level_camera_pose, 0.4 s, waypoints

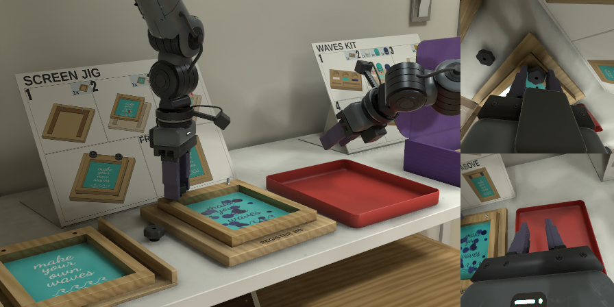R 206 327 1241, -47 62 63, 80 0 60, 34. L -103 394 1148, 0 100 0, 29 0 96, 41. Base. Camera 450, 0 27 96, 100 1 0
R552582560453562563580500560034 L474598537500600500529500596041 B500500500

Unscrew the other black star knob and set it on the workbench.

L474598537500600500550500587001
